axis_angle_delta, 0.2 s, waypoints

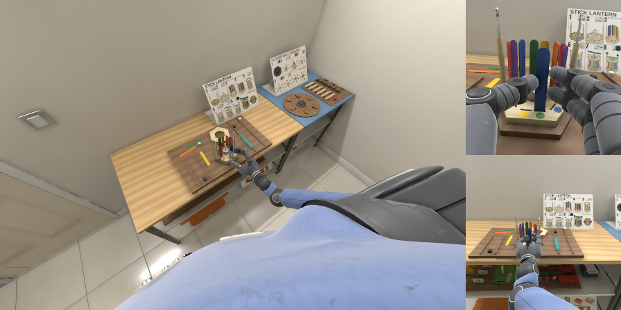R 654 -228 105, 95 30 -3, 30 -95 0, 13, tips 0 -18 177, 15 17 178, -15 17 178. Base. Head -20 55. Camera 121 -32 898, 54 -19 -82, -34 -94 0

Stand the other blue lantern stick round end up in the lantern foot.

position: -0.7 -0.2 1.4; rotation: -0.34 -0.03 0.94 4.8; gripper: 1.3; thumb: 0.0 0.0 0.0; index: 0.0 0.0 0.0; middle: 0.0 0.0 0.0
base: 0.0 0.0 0.0
head: 0.1 0.0
